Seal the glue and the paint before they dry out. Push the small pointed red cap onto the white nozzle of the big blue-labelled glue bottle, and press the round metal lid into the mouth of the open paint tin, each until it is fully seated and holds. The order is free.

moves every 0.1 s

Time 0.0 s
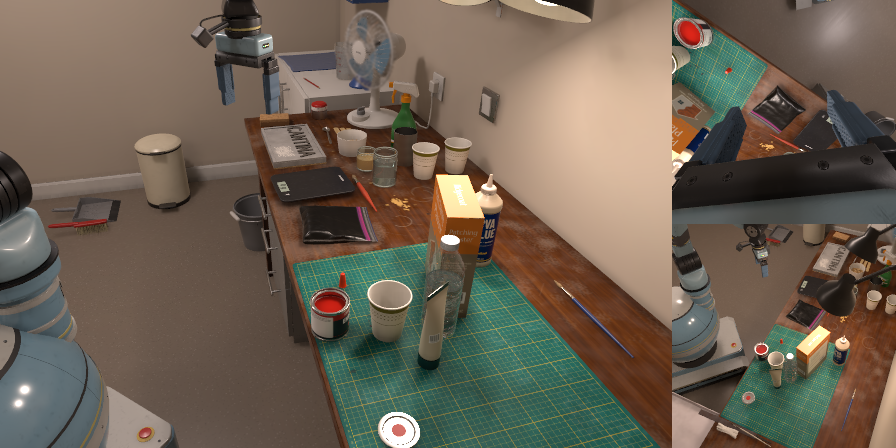C533 R460580481500600500414500551094e357489454

R500499500500500500494
R503503494
R508509485500501500500
R515516474500503500500
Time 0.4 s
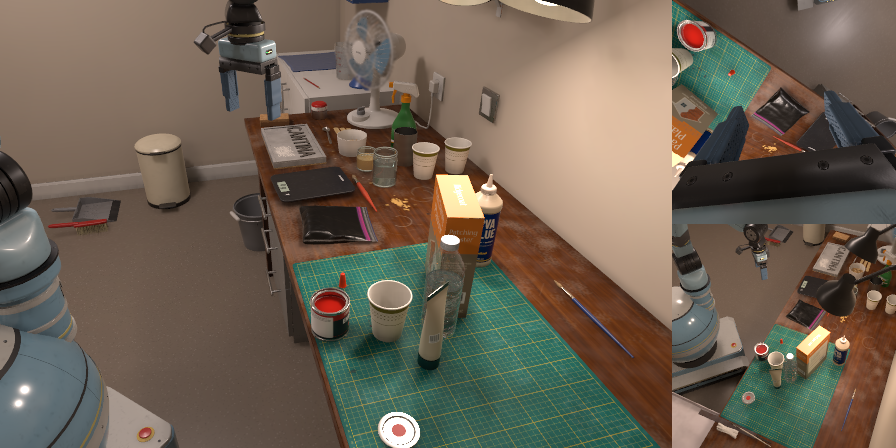C533 R462583477500600500415500552088e358490453

R520521466500505500500
R523524460500507500500
R524524458500508500500
R524524457500509500500
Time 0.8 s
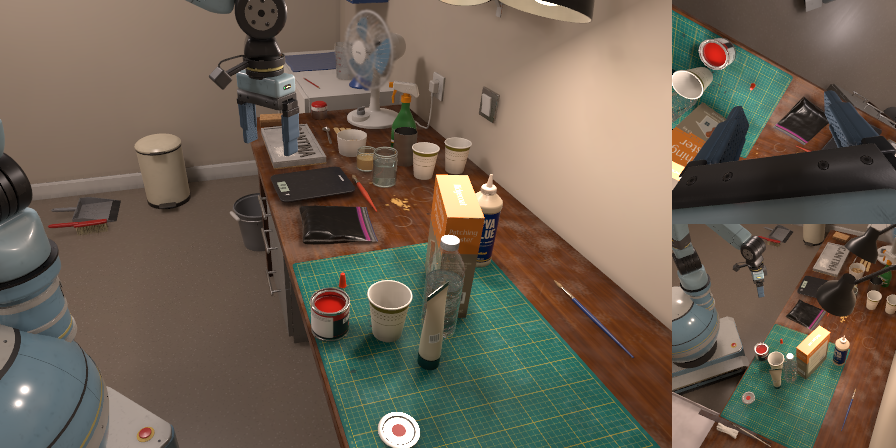C533 R472594460499600500421500561088e368492448

R524524458500510499500
R525523458500511499500
R525523457500511500500e528514479
R525524457500512500500e528515478
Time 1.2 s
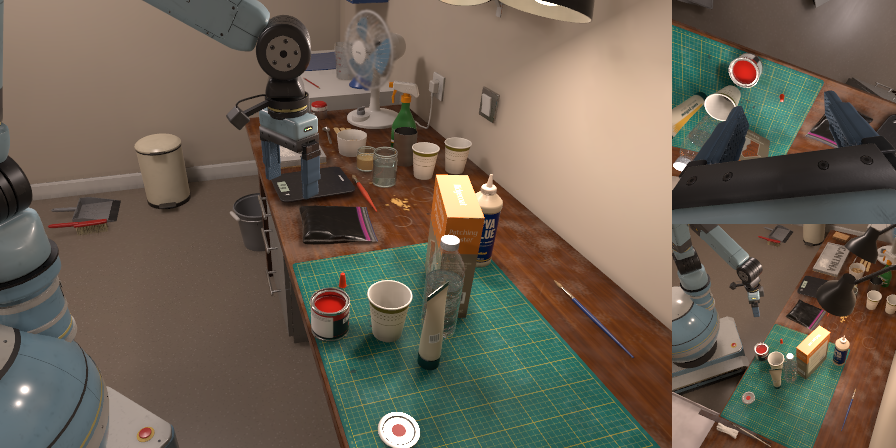C533 R481603444500600500430499571088e380497440

R524524458500513500500e528516481
R524524459499513500500e528517483
R525524458499513500500
R525524458500513499500
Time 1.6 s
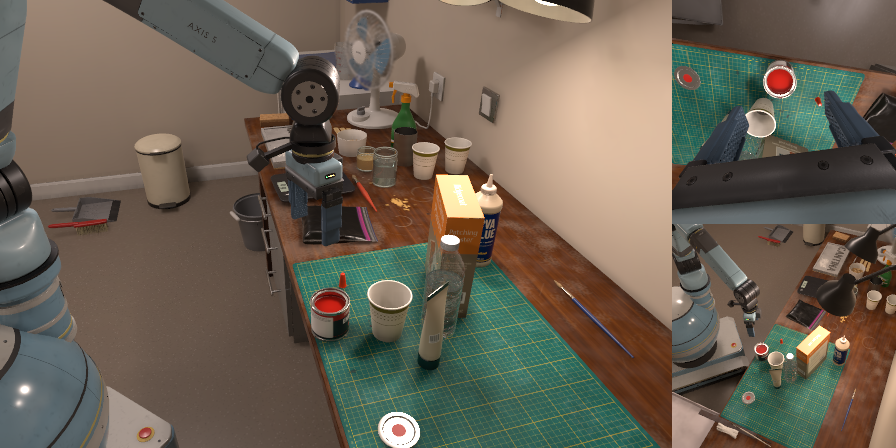C533 R492615424499600500447500585088e392505432

R525525459500513499500
R524525459500512500500
R525526459500512500500
R524526459499512499500
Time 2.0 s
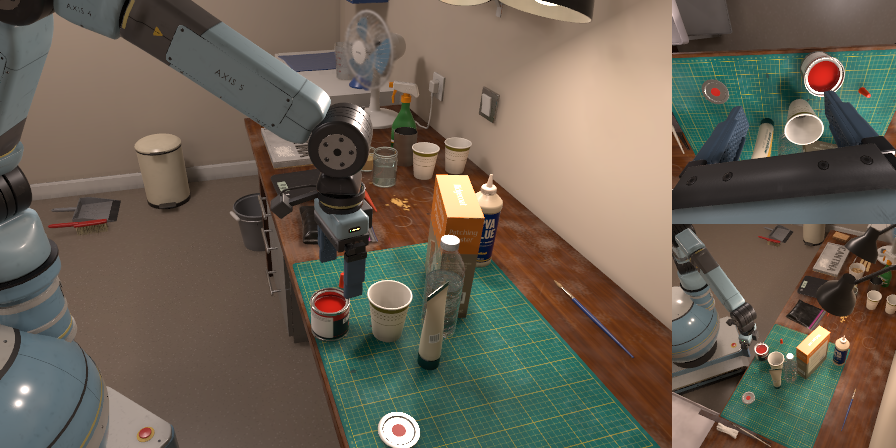C533 R503627406500600501463499593088e404515424

R524527460499512499500
R524527461500512500500e526531479
R524528460500511500500
R524529461500510499500
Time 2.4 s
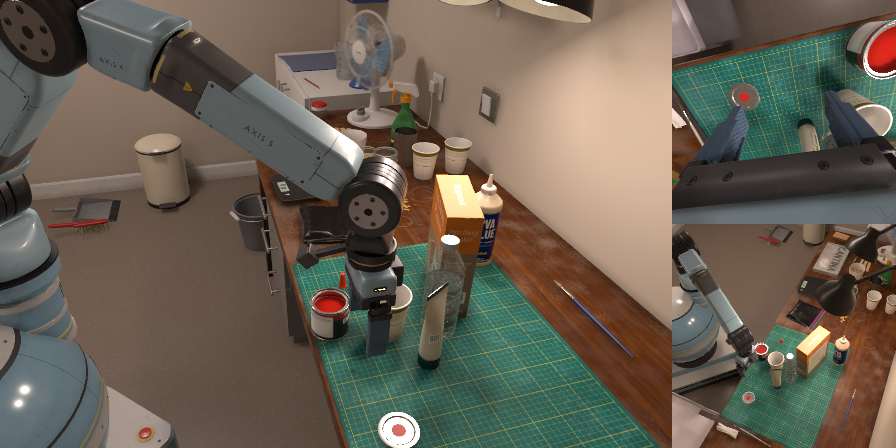C533 R511637391499600500478500598088e416528415

R525530462500509499500
R524531462499508500500
R522531465499507500500
R518528472500505499500
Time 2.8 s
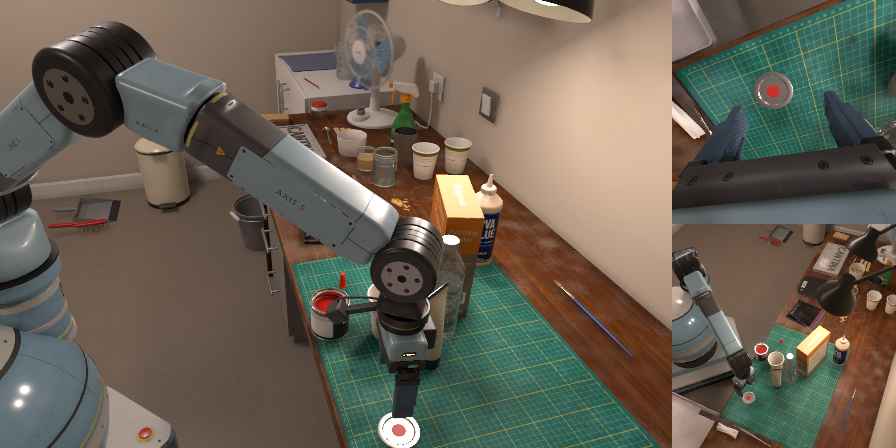C533 R522653373499600500491500600088e426545408

R513522480500503499500
R507513490
R503505496
R500500499
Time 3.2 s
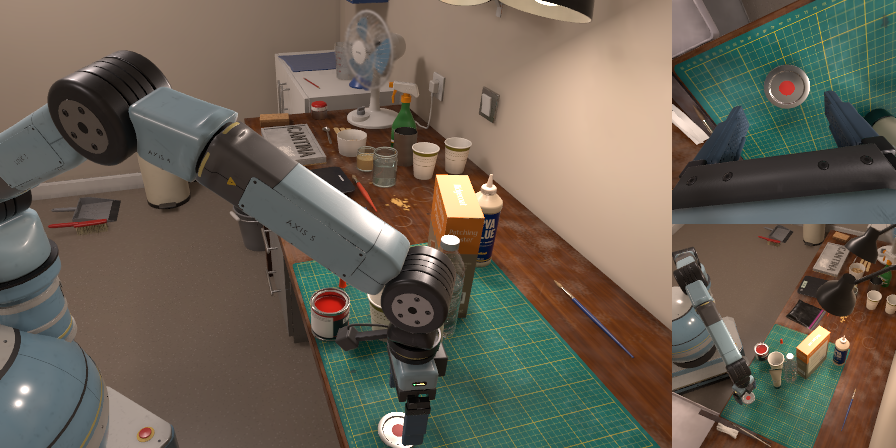C533 R525658369500600500493500600088e430554405

hold
hold
hold
R500498500
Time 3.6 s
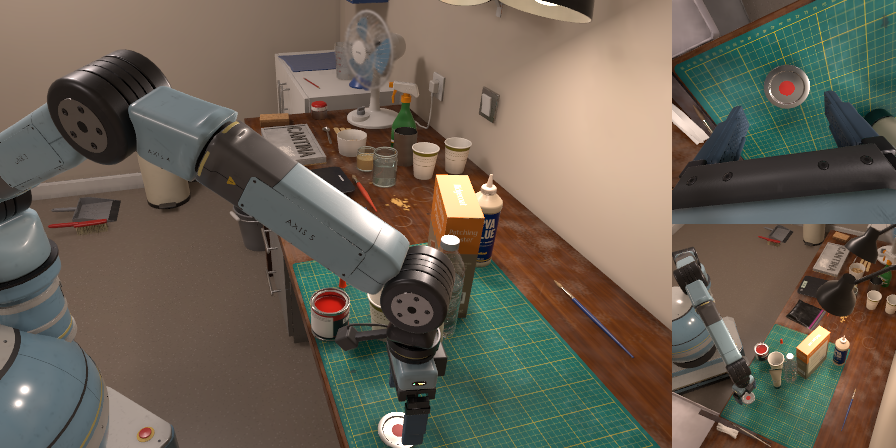C533 R525658369500600500493500600088e430553405

R500497500
hold
hold
hold
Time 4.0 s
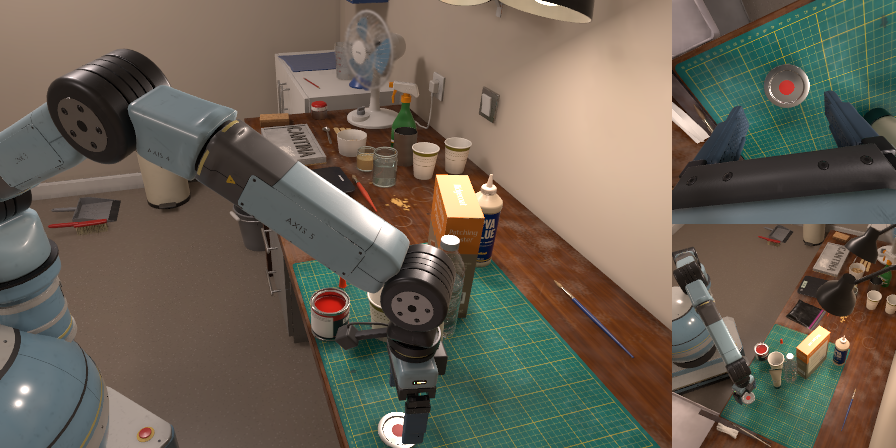C533 R525657370500600500493500600088e430553405

R498507501500500500494
R497516502
R497523503
R498525502
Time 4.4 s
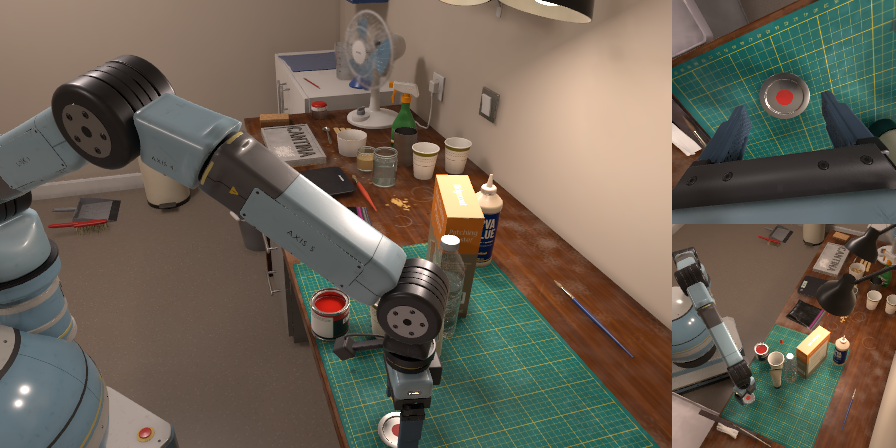C533 R524665371500600500493500600082e431555405

R499522501
R499516500
R499507499
hold
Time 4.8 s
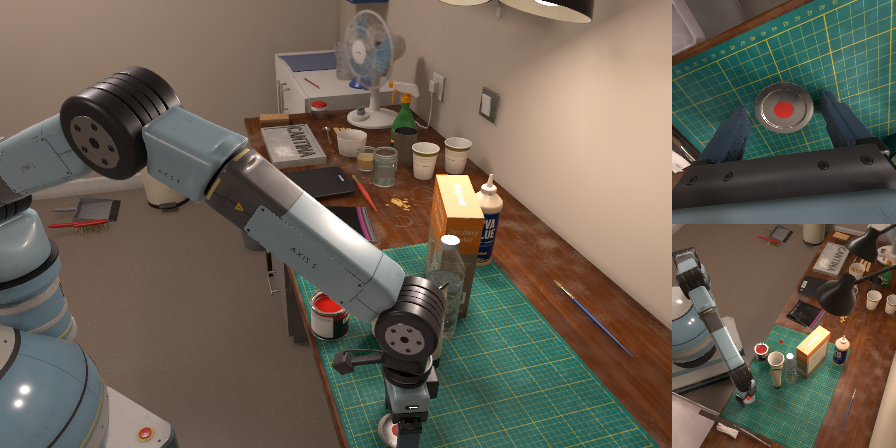C533 R524671371500600500493500600082e432558404

hold
R500499500
R500499500500500500484
hold
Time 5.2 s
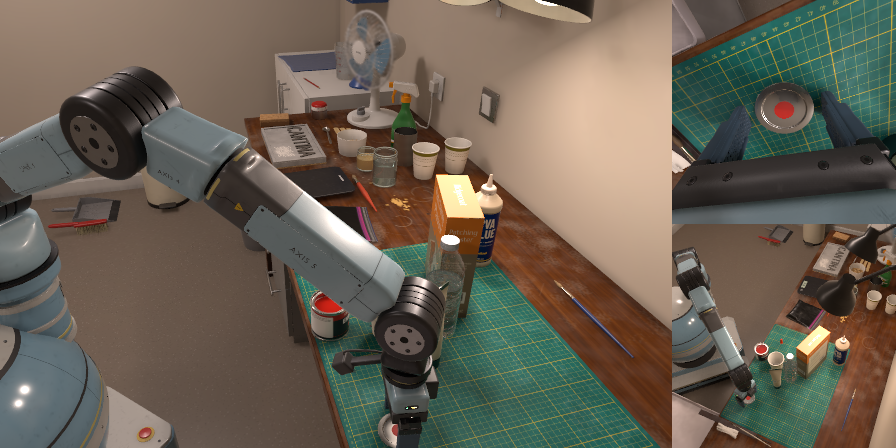C533 R524671371500600500493500600082e432558404

hold
hold
hold
hold
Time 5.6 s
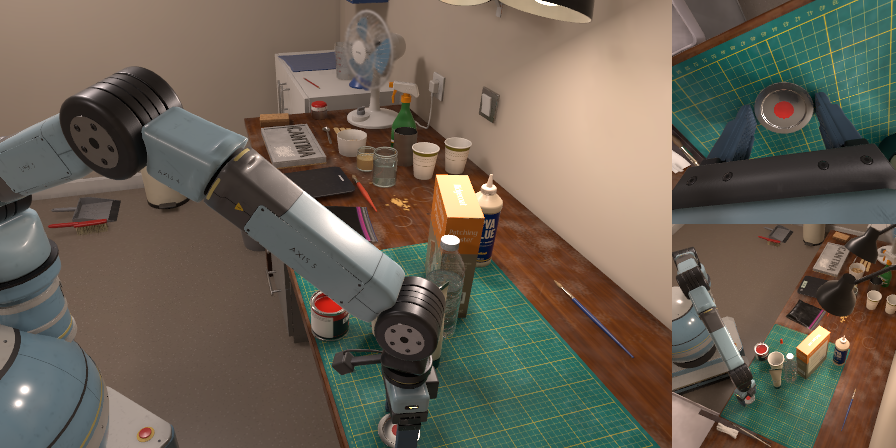C533 R524671371500600500493500600069e432558404

R497489506
R493479514
R486471525e486467511
R479470533
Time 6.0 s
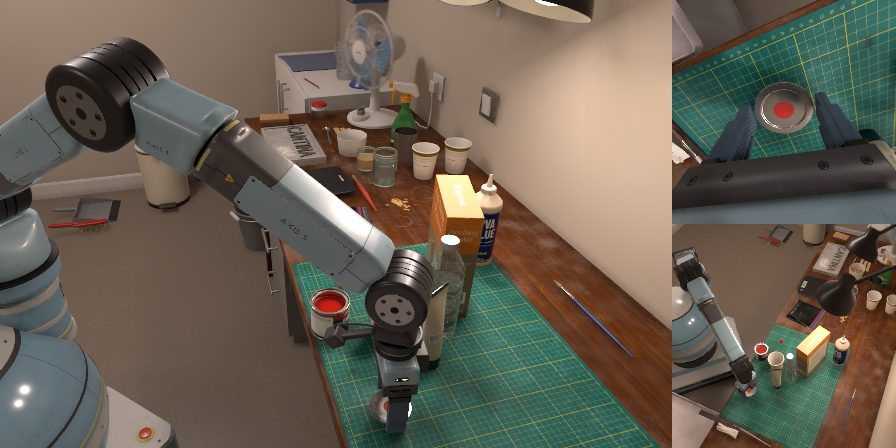C533 R520663378500600500493500600069e429550407

R476466538
R474466539
R473468539
R474471539
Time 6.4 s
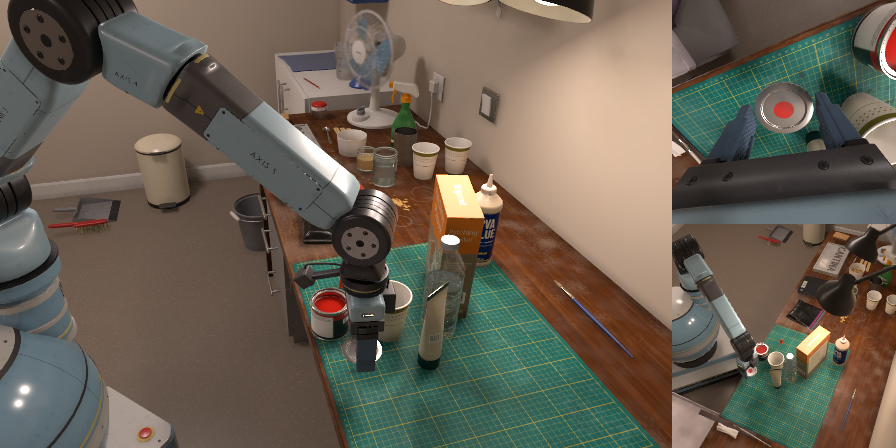C533 R509649395501600500493500600069e419531417

R478477545
R482483550
R484488551
R485490548e489484520
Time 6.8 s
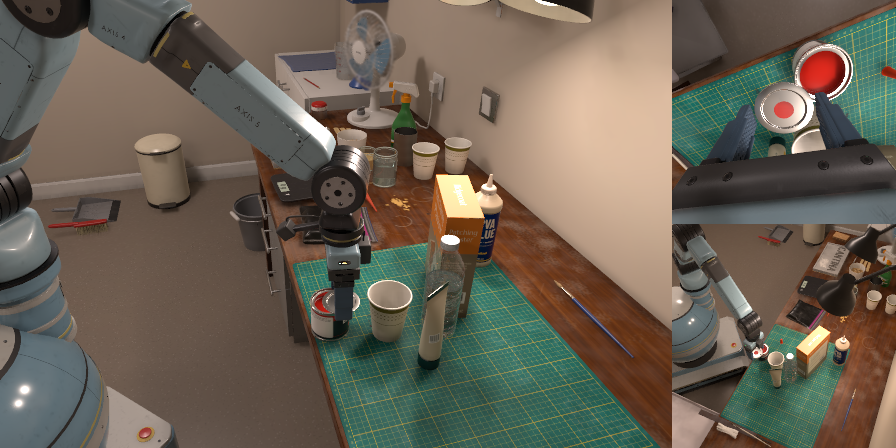C533 R501643416500600500493500600069e412520428

R489493539
R492496528
R496499515
hold
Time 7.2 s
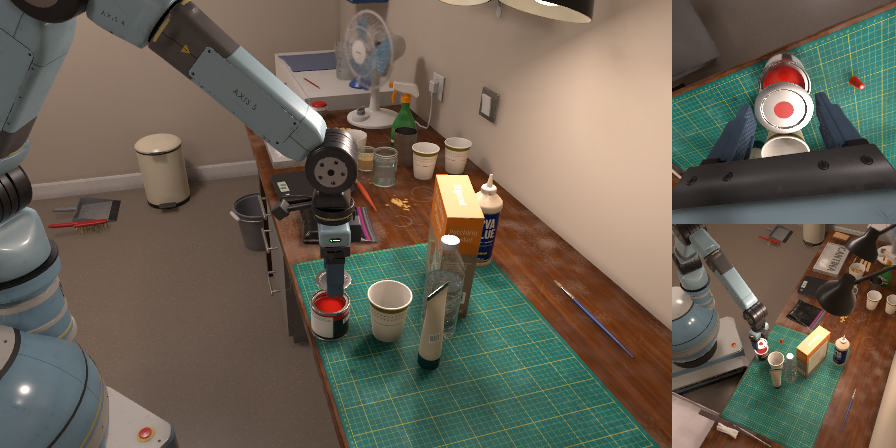C533 R499642426500600500493500600069e410516433

hold
hold
R497506500
R495514500
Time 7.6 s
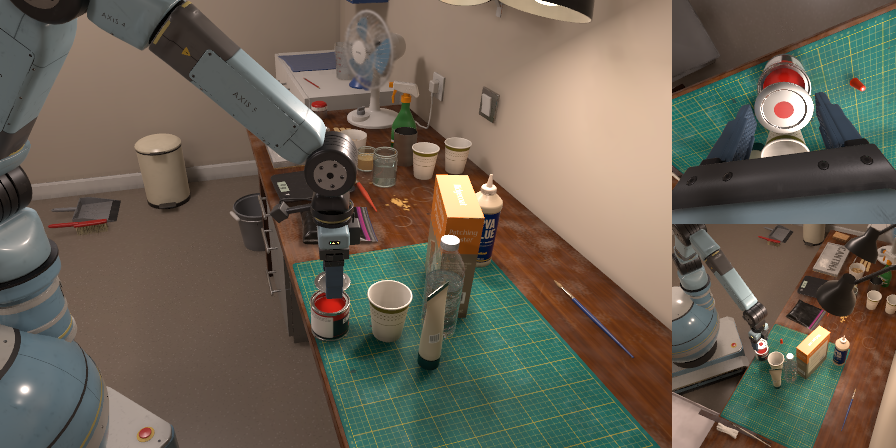C533 R498644426500600500493500600069e410517433

R496520500
R498520500
R499517500
R499512499
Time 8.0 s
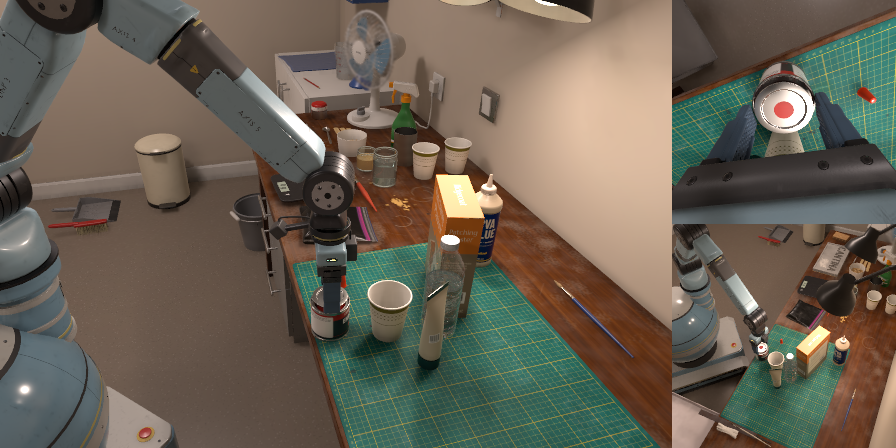C533 R497652427500600500493500600069e413520433

R500506499
hold
hold
R500500500500500500510
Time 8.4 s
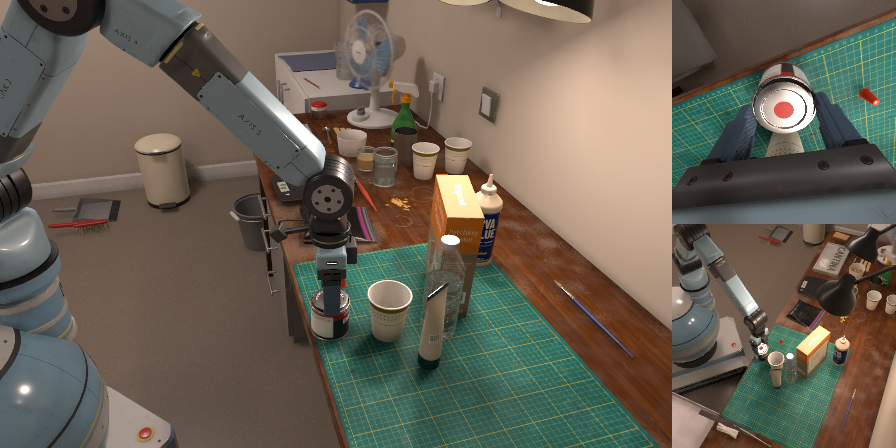C533 R497653426500600500493500600069e414520433

hold
hold
hold
hold
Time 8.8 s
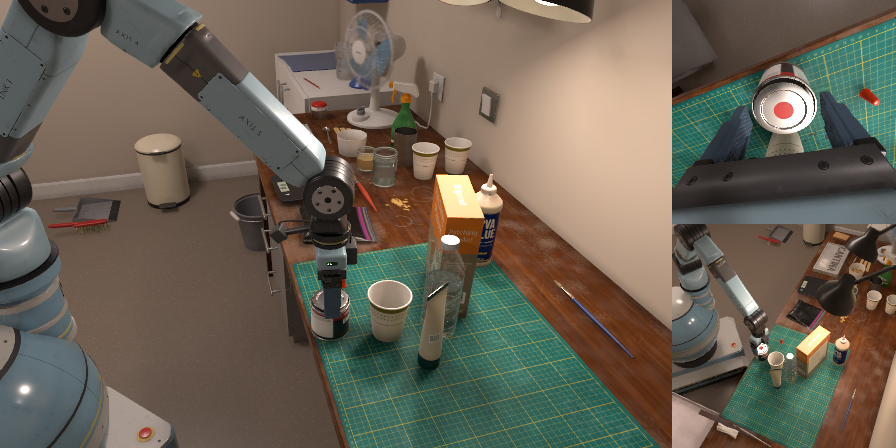C533 R497653427500600500493500600079e414521433

hold
R499494500
R499489500
R500487499
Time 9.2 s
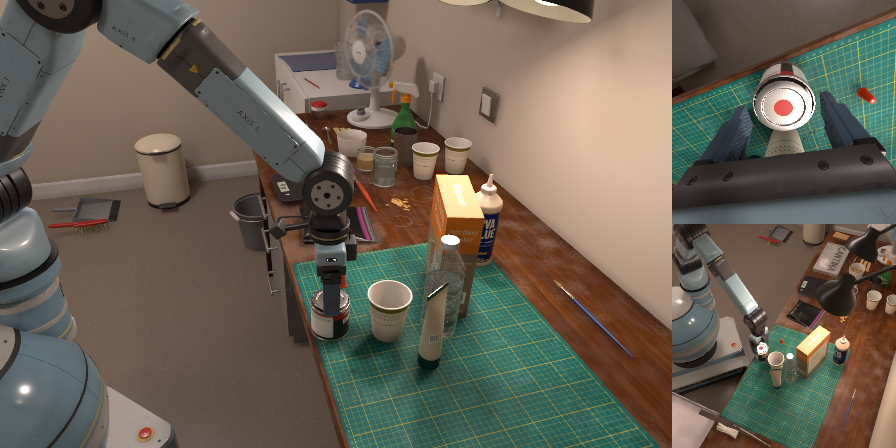C533 R497651427500600500493500600079e413520433

R501489499
R500493500
hold
hold
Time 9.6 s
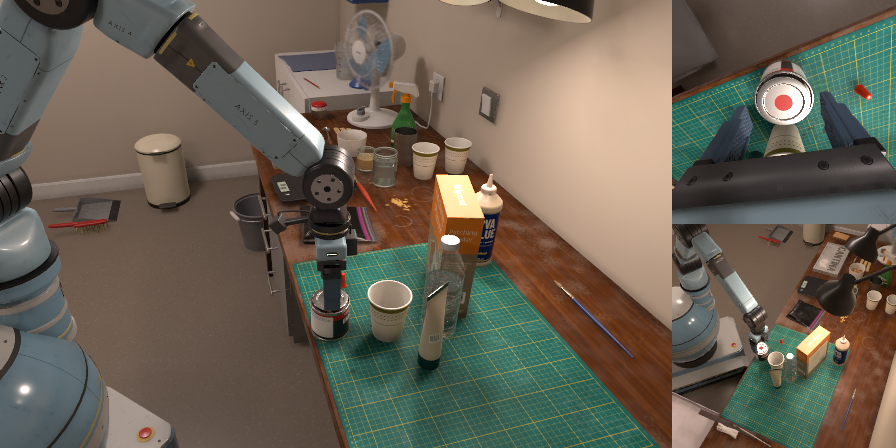C533 R497648427500600500493500600079e412518433

hold
R500501499500500500470
R500504499
R500505500
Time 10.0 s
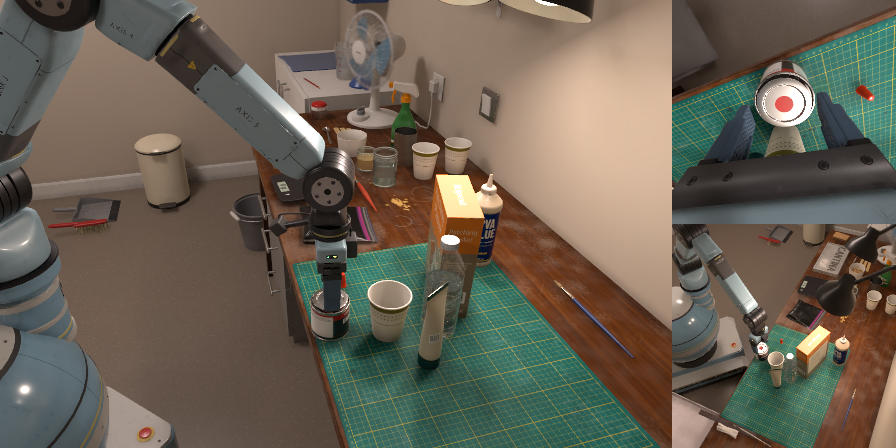C533 R497650426500600500493500600068e413519433

R500505500
R500505500
R500506500
R500508500
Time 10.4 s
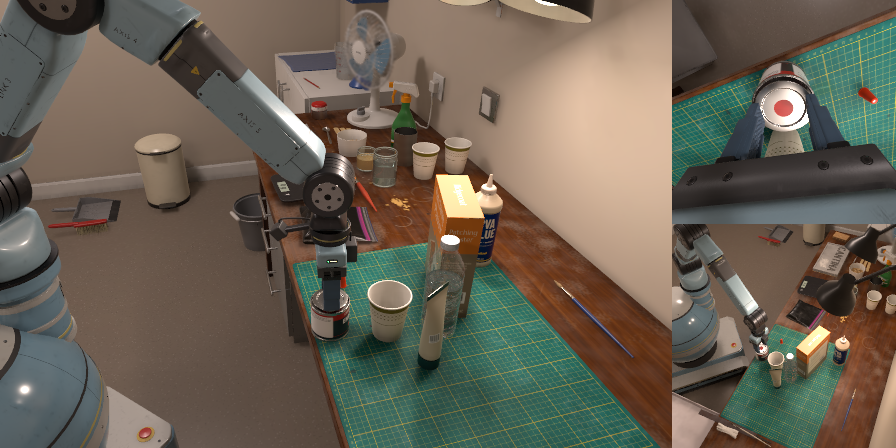C533 R497652427500600500493500600049e414520433

R499512499
R499518499
R499522499
R500522499
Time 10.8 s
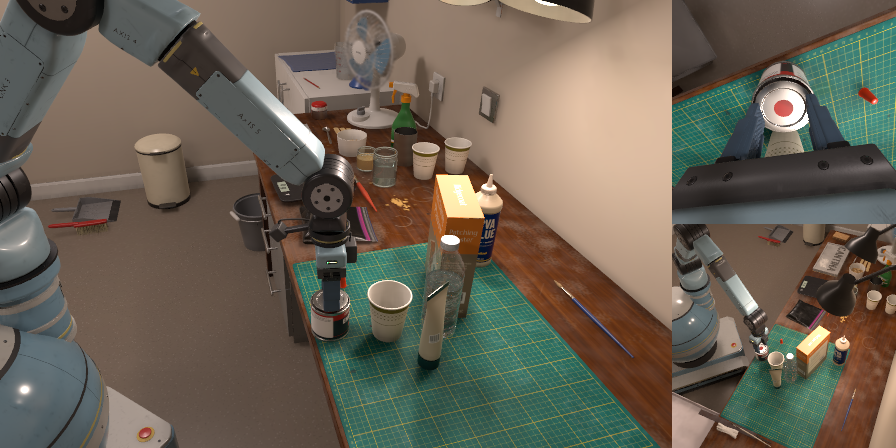C533 R497652427501600500493500600049e414520433

hold
hold
R500513499
R500505499
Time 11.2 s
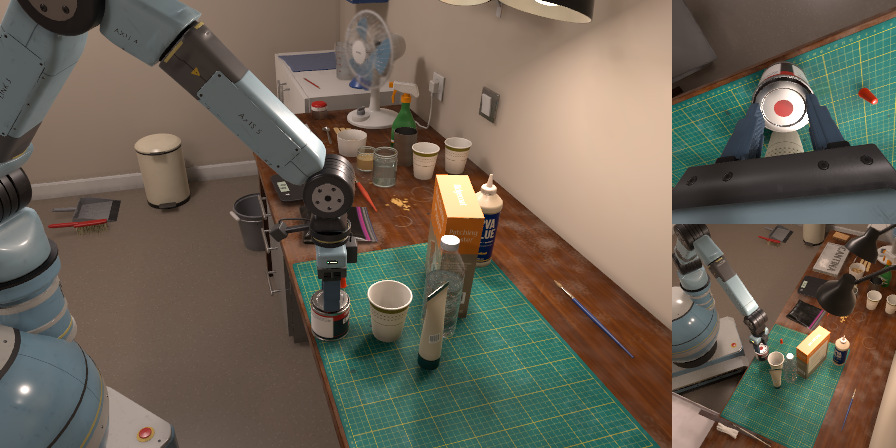C533 R497652427500600500493500600049e414520433

R500495499
R500486499
R500485500
hold
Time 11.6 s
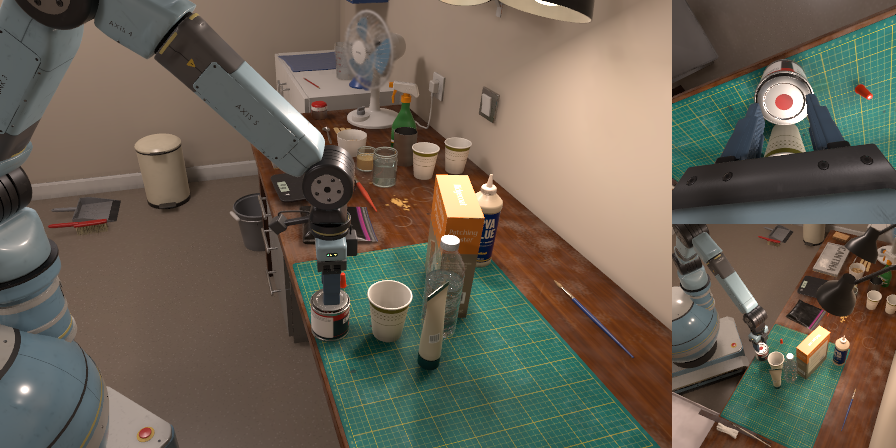C533 R498648427500600500493500600049e412519434

hold
R499499499
hold
hold
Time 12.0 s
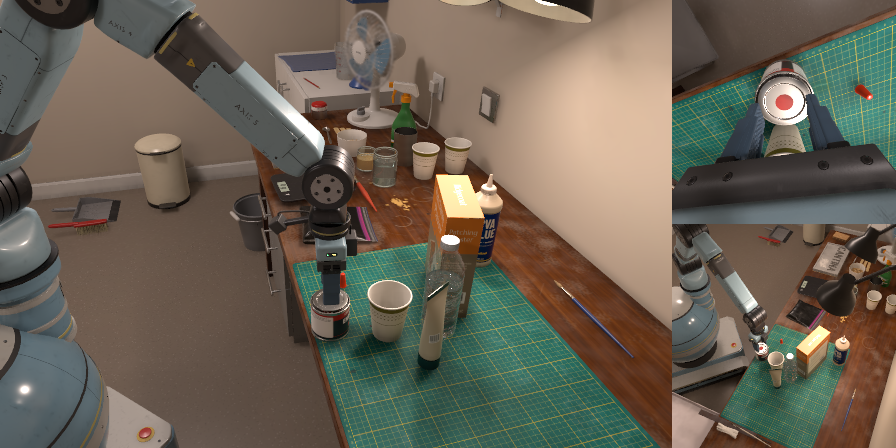C533 R497648426500600500493500600049e412518434

hold
hold
hold
R499494509500500499496
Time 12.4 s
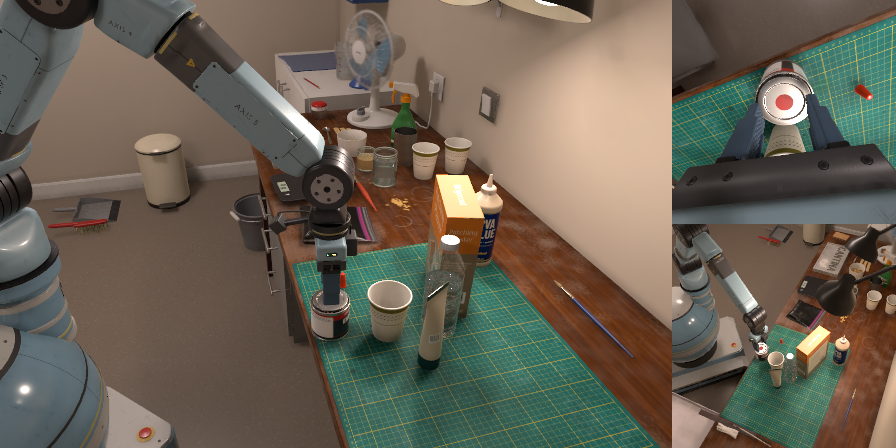C533 R497648426500600500493500600049e412518434

R498490519500500497500e492492506
R498487528501500492500
R500487531502500486500
R501490532502500483500
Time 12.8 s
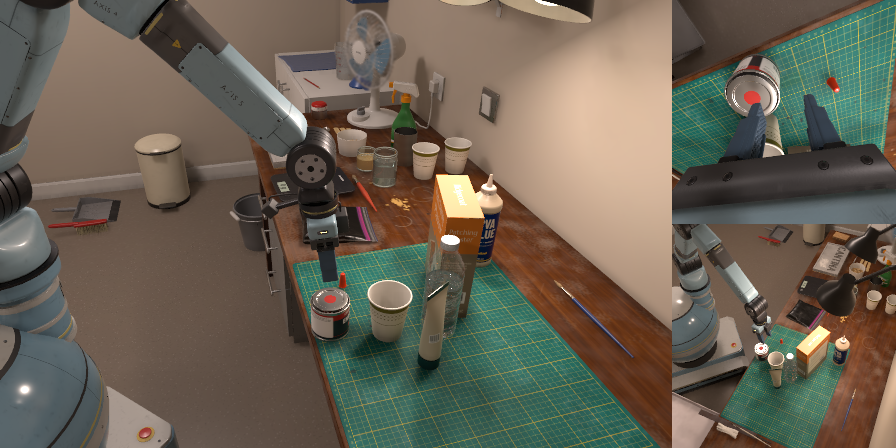C533 R497644439515599501493500600045e406513438

R501495530501500483500
R501501528501500483500
R501506528502500483500
R500513526502500483500
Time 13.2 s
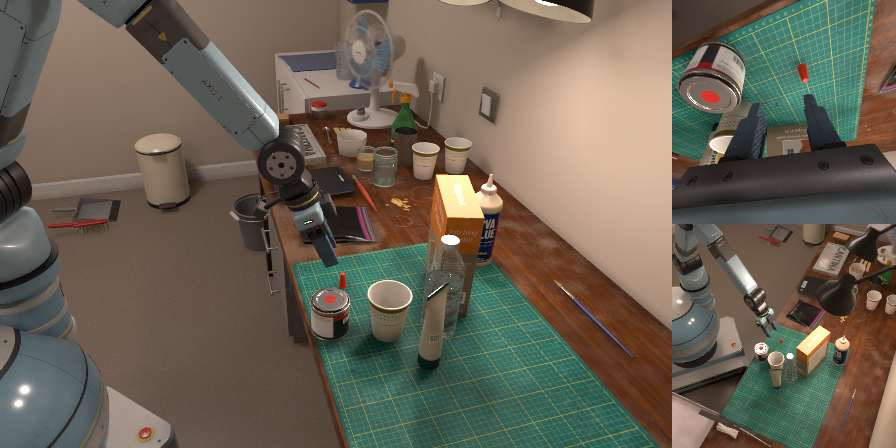C533 R498645451539592503493500600045e401508444

R500518524502500485500
R500520518501500490500
R500518510
R499511505
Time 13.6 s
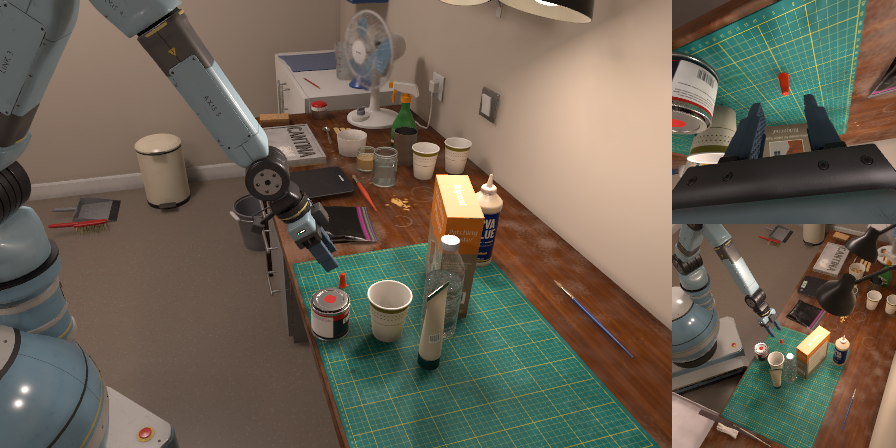C533 R498654458550587503493500600045e406511452

hold
hold
hold
R511503501500499500487
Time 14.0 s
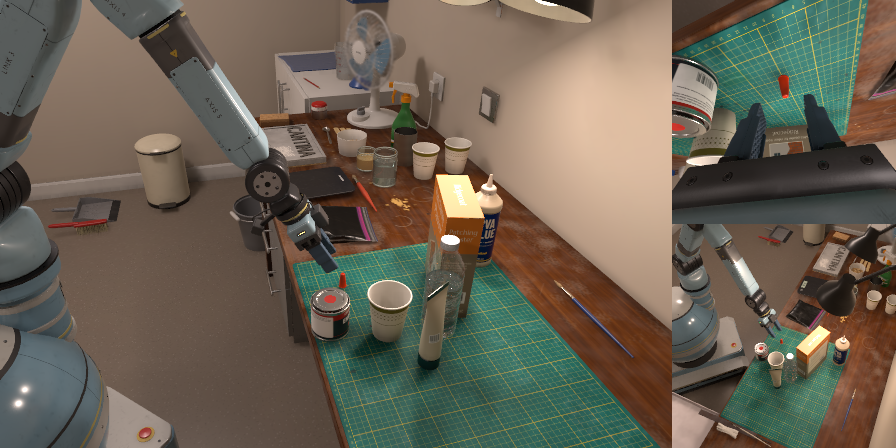C533 R498654458550587503493500600045e406511452

R520509502
R519518502
R511523501
R506524500
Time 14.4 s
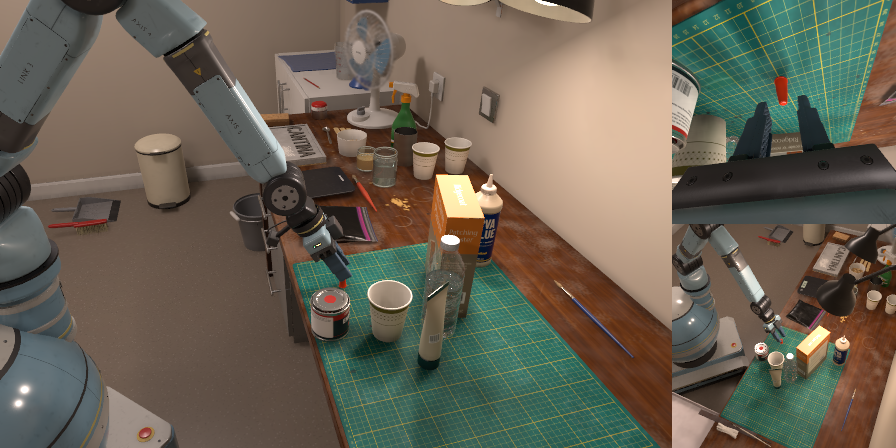C533 R505661458549587504492500600032e414518453

R502520499
R499511499
hold
hold
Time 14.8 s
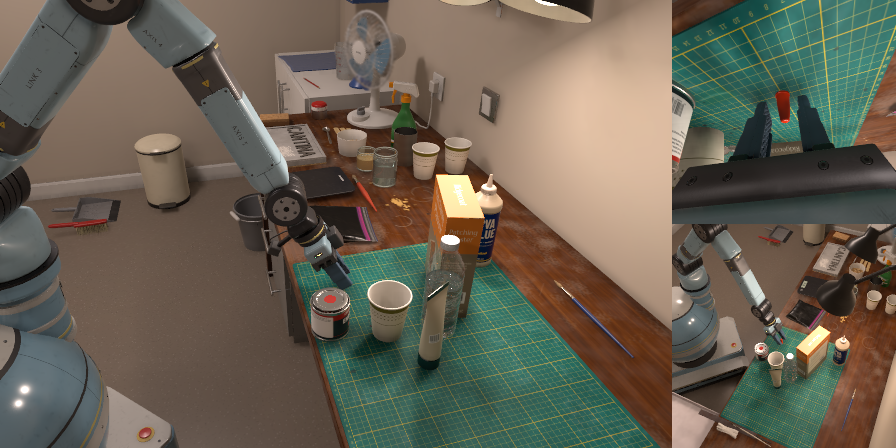C533 R505667458550587504492500600032e418521453

hold
R500499500500500500468
hold
hold
